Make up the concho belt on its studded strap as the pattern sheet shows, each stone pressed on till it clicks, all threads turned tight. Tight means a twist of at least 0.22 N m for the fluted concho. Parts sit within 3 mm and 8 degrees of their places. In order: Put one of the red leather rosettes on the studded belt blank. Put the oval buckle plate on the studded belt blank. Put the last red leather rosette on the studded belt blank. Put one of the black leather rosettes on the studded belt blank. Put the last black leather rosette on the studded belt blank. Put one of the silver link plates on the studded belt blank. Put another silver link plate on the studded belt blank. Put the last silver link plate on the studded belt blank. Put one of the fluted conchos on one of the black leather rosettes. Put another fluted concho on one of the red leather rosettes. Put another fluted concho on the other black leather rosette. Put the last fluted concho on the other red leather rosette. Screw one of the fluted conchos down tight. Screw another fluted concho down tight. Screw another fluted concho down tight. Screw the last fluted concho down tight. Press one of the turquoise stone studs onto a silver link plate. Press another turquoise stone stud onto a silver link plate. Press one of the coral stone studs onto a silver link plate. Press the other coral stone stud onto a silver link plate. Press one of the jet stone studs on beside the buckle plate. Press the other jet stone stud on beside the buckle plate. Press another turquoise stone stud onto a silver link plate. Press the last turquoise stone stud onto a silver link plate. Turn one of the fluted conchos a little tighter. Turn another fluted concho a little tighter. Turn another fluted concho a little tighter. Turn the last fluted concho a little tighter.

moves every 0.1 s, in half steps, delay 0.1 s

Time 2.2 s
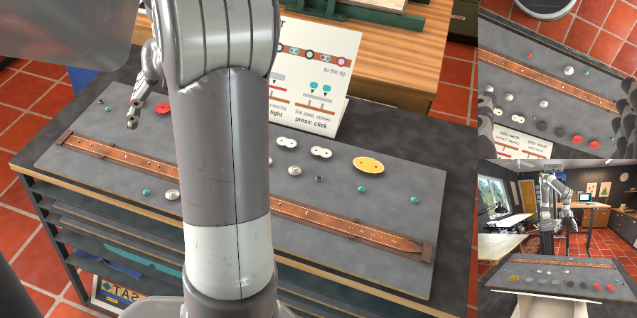C547 R472663435500600500400500502152t500408676i530590678m500590678r470590678e497560346

hold
Ri500503499r500503499
Ri500513494r500513494
Ri500520490r500520490
Ri500527483r500527483
Ri500521485r500521485
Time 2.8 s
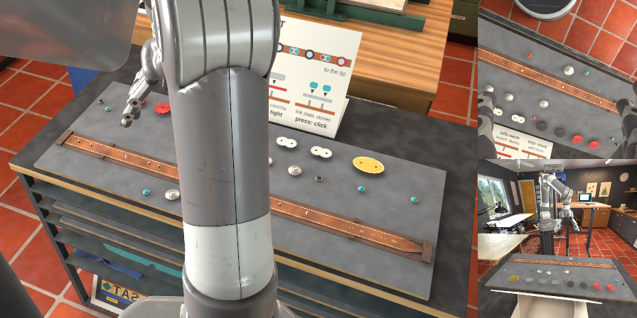C547 R472663435500600500400500502152t500408676i530606671m500590678r470606671e497560346

Ri500513489r500513489
Ri500507494r500507494
hold
hold
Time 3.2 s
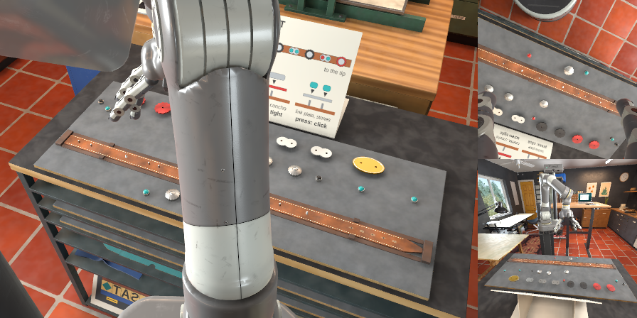C547 R472663435500600500400500502152t500407676i530624657m500590678r470624657e497560346

B500500503
B500500509
B500500519
B500500529
R498500499 B500500538
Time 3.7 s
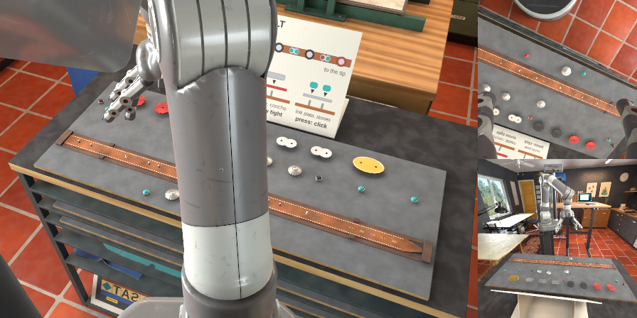C547 R468663435500600500400500499152t500407676i530625657m500590678r470625657e496560346

B500500546
R498500499 B500500554
B500500561
R498500499 B500500567
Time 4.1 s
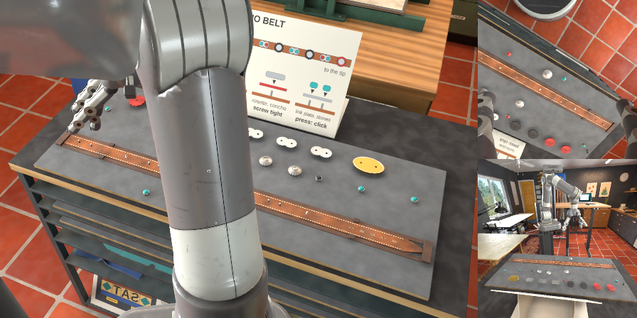C547 R450663429500600500401500486152t500407676i530625657m500590678r470625657e490560345

B500500571
B500500575
B500500578
R498498499 B500500580
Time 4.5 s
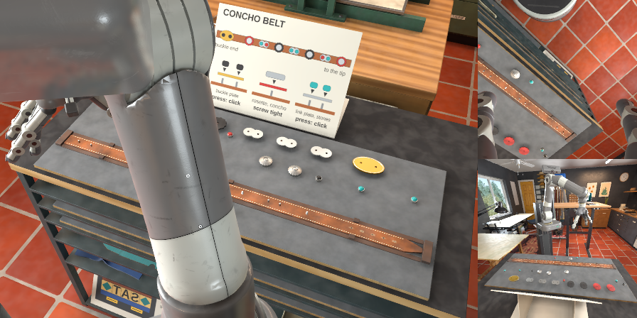C547 R424663415500600500406500465152t500407676i530625657m500590678r470625657e481560342

B500500580
R500500500 B500500579
B500500577
B500500574
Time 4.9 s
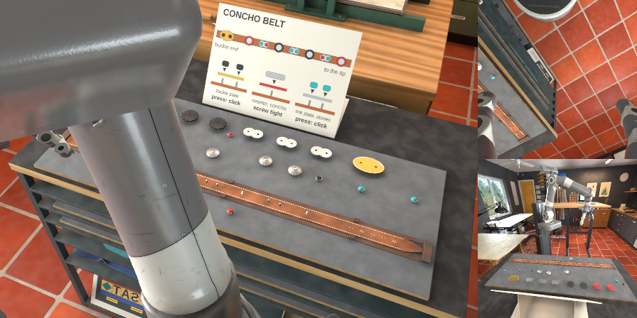C547 R399663393500600500418500443152t500407676i530625657m500590678r470625657e472560336

B500500570
B500500565
B500500558
R502500501 B500500551
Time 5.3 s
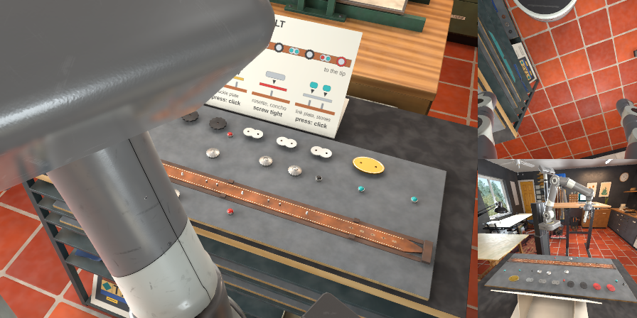C547 R381663369500600500432500427152t500407676i530625657m500590678r470625657e465560329

B500500543
B500500534
R501500503 B500500526
B500500517
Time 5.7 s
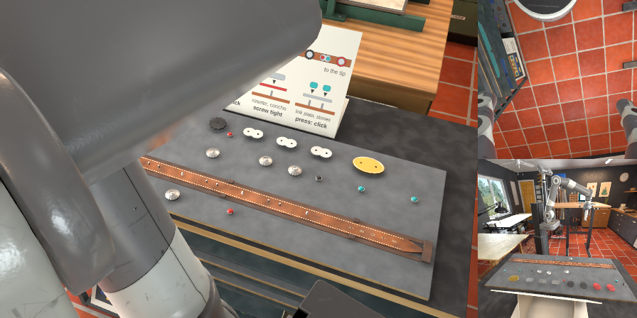C547 R374663352500600500443500418152t500407676i530625657m500590678r470625657e462560324

R502500504
B506500501
B519500499
B533500499
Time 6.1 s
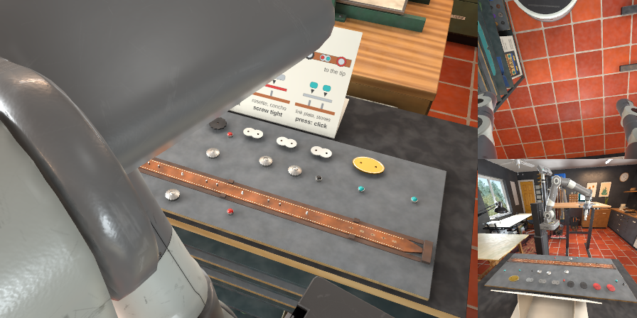C547 R372663349500600500445500416152t500407676i530625657m500590678r470625657e460560323

B544500499
B553500500
B558500500
B559500500
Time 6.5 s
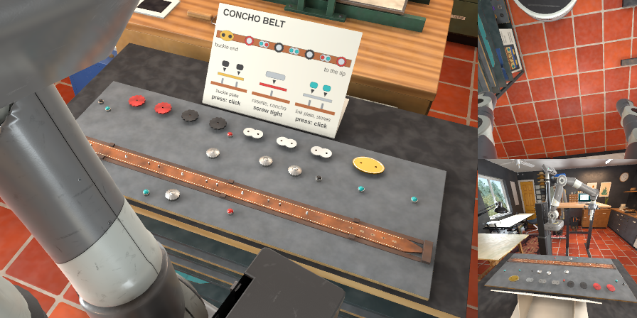C547 R357663360500600500445500416152t500407676i530625657m500590678r470625657e445560333

B558500500
B552500500
R501498498 B543500500
B532500500
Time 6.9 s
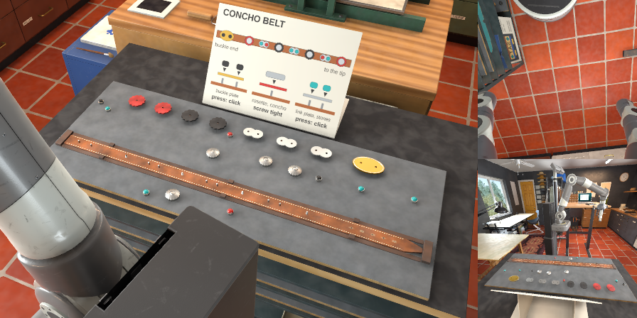C547 R335663374500600500445500416152t500407676i530625657m500590678r470625657e424560347

B518500500
B506500498
B500500493
B500500484
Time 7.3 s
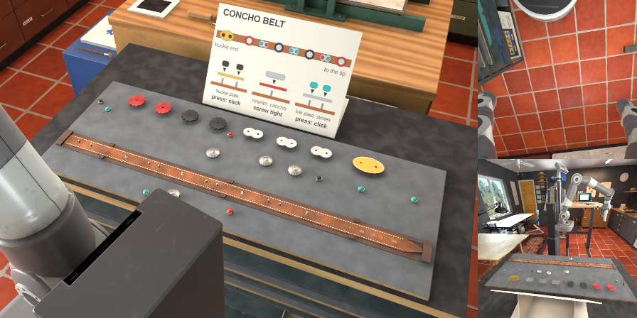C547 R328663379500600500445500417152t500407676i530625657m500590678r470625657e417560352

B502500474
R499502504 B503500464
B504500456
B504500449
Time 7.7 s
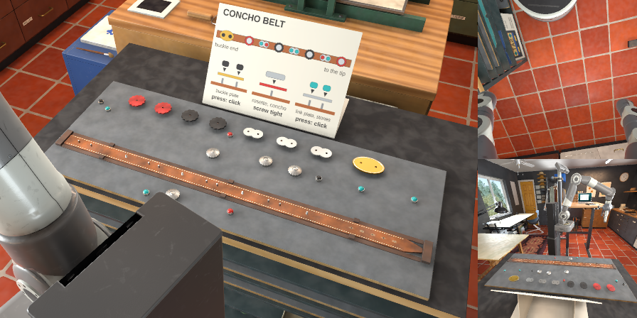C547 R331663388500600500439500421152t500407676i530625657m500590678r470625657e418560355

B504500443
R501500503 B505500437
B506500431
B506500426
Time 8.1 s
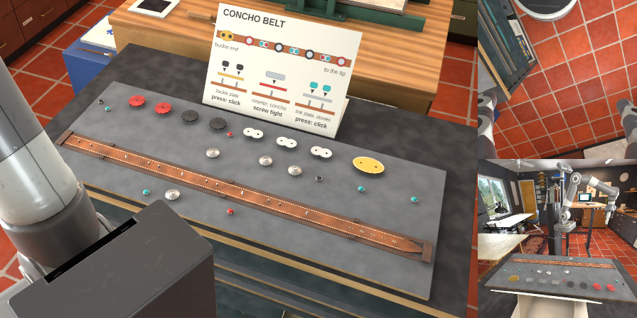C547 R341663410500600500426500432152t500407676i530625657m500590678r470625657e421560363

B507500423
B507500421
B507499419
B507499419
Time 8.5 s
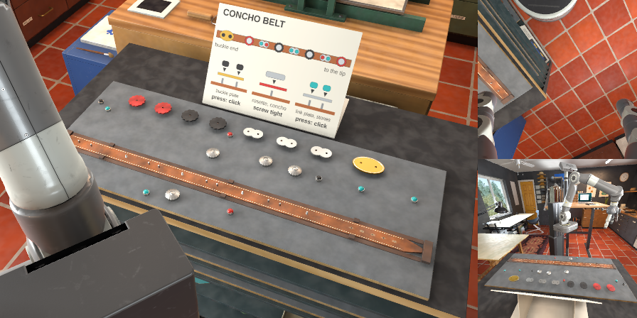C547 R361663436500600500413500451152t500407676i530625657m500590678r470625657e427560372

B506499421
B506499423
B506499425
B506500430
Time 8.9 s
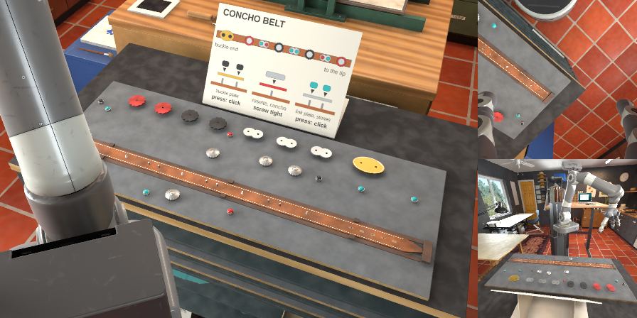C547 R387663458500600500403500474152t500407676i530625657m500590678r470625657e435560379

B506500436
B505500441
B504500447
B504500456
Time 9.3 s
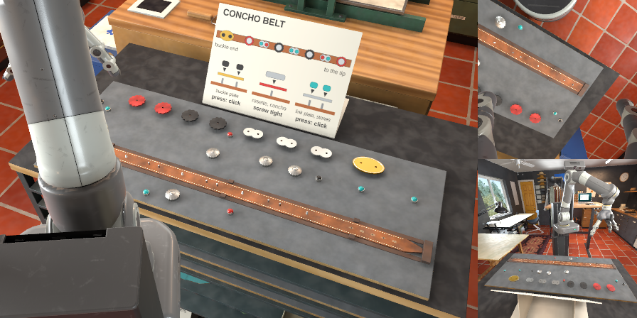C547 R412663471500600500400500494152t500407676i530625657m500590678r470625657e444560384

B503500464
R498500499 B502500472
B502500481
R498498499 B501500491
